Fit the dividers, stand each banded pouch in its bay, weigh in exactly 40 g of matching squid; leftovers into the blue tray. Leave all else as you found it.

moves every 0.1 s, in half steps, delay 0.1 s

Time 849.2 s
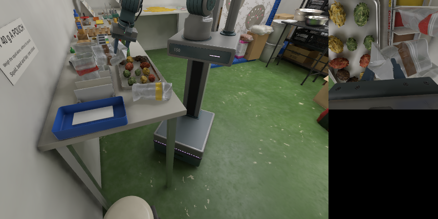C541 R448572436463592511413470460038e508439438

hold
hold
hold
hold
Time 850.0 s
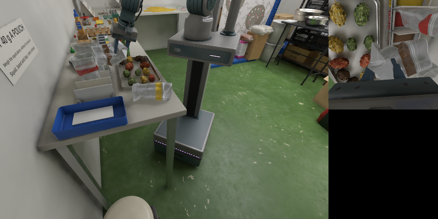C541 R448572436463592511413470460038e508439438

hold
hold
hold
hold
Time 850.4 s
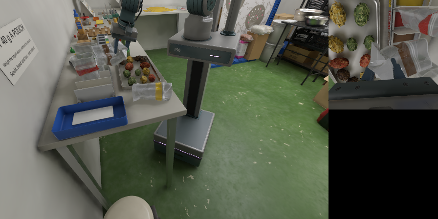C541 R448572436463592511413470460038e508439438

hold
hold
hold
hold
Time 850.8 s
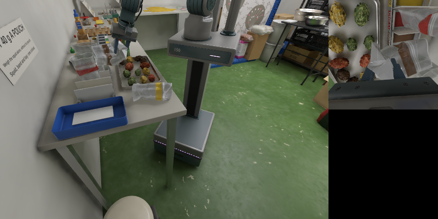C541 R448572436463592511413470460038e508439438

hold
hold
hold
hold
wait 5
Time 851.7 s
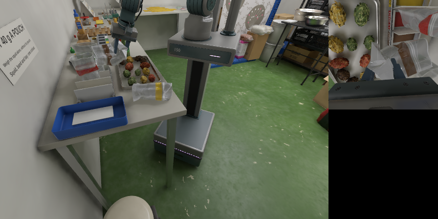C541 R448572436463592511413470460038e508439438

hold
hold
hold
hold
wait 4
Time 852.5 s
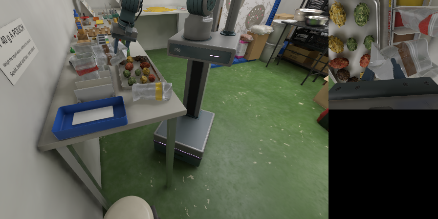C541 R448572436463592511413470460038e508439438

hold
hold
hold
hold
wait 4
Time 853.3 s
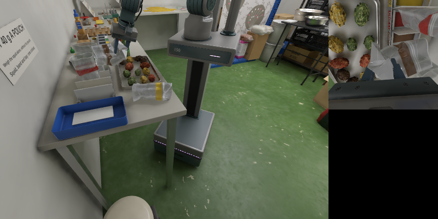C541 R448572436463592511413470460038e508439438

hold
hold
hold
hold
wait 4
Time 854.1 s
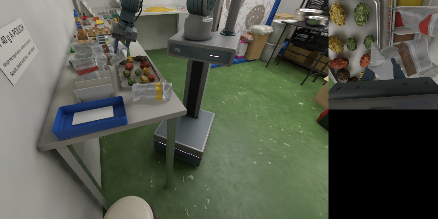C541 R448572436463592511413470460038e508439438

hold
hold
hold
hold
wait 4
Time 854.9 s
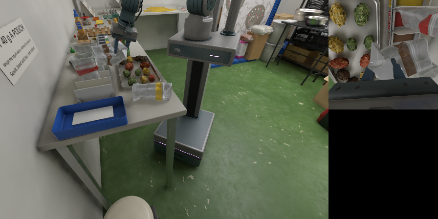C541 R448572436463592511413470460038e508439438

hold
hold
hold
hold
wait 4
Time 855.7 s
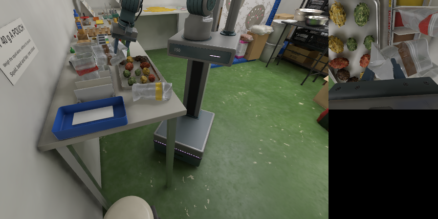C541 R448572436463592511413470460038e508439438

hold
hold
hold
hold
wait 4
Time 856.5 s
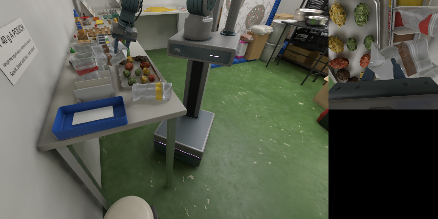C541 R448572436463592511413470460038e508439438

hold
hold
hold
hold
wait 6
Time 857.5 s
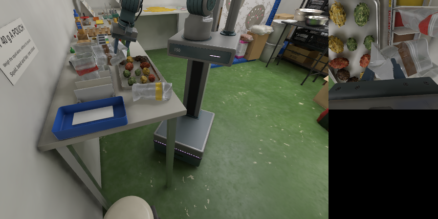C541 R448572436463592511413470460038e508439438

hold
hold
hold
hold
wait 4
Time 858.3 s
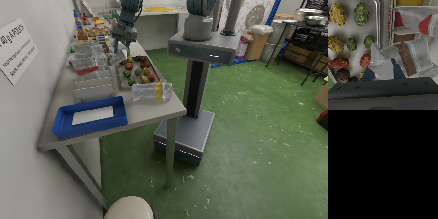C541 R448572436463592511413470460038e508439438

hold
hold
hold
hold
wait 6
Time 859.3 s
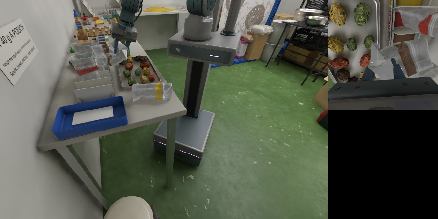C541 R448572436463592511413470460038e508439438

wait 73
R496494499494500504500
R498494499488500504500
R495490496485498505500e541512434
R491486497486498510500e543516430
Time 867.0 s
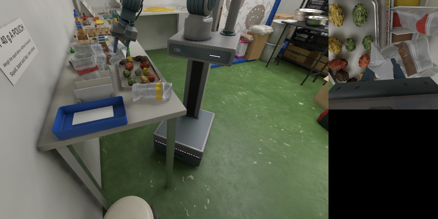C541 R447571436461592508414467461038e511439435

R484478492480496514500e540516438
R483472494472496517500
R478456496468494512500
R474438501470492500500
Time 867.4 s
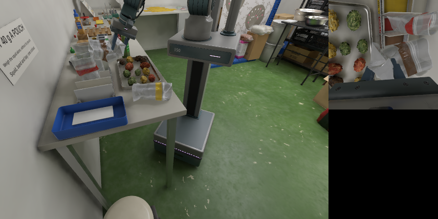C541 R445567435454589493418455465038e518442423

R471426509472490490500
R471426515478488485500
R476432513481488482500
R478448513489480483500
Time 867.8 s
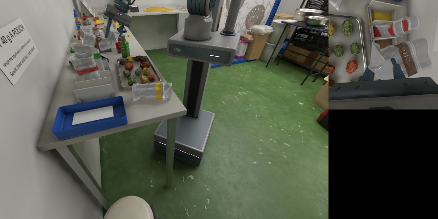C541 R439554436458587472418451470038e517434442

R480466520498470489500
R481482523505464493500
R482488521508462496500
R481494523509460499500
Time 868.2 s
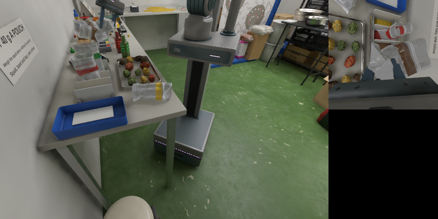C541 R435546439472588463421457456038e514434445

R478496524509460499500
R478498526507460498500
R478496526507460498500
R479496528507460498500
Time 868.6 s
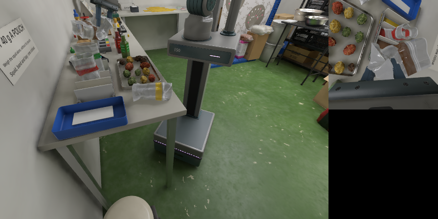C541 R431545444484591462436461434038e506438444

R479496528507460498500
R477496528507460498500
R477496528509460499500
R478496526510462497500e462526494
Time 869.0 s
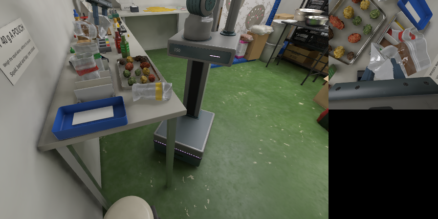C541 R426544449496593463457465417038e498442445

R478496526507462498500
R478498526507460498500
R477500528507460498500
R476502525509460499500
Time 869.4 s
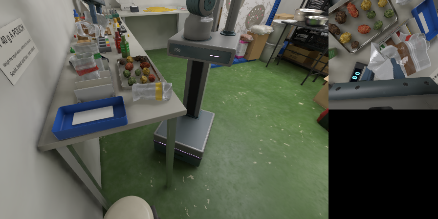C541 R421543455506595469482470406038e490447445

R475502523509462499500
R475504521507462498500
R475506523507462498500
R473508520507460498500
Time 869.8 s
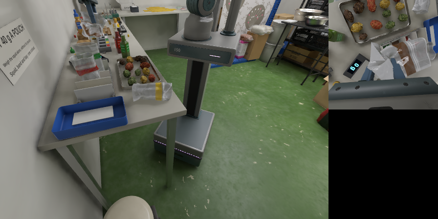C541 R416543459515596477509476403038e484453446

R472510517504460500500
R470510517503460499500
R470512517502460501500
R468514516502460501500
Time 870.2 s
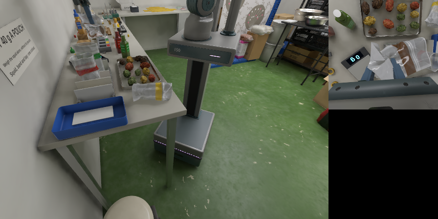C541 R411545463521597485532479408038e477459448

R468516512502460501500
R468518512503460499500
R467522509503460499500
R466522511504460500500e473540498
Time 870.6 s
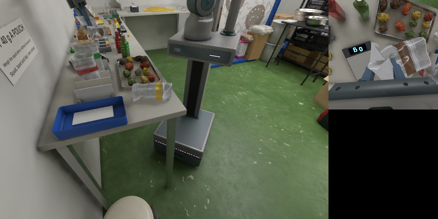C541 R405548466524597493557480420038e471466449

R467520509504460501500e475538497
R467520509502460501500
R467522509502460501500
R464522510502460501500
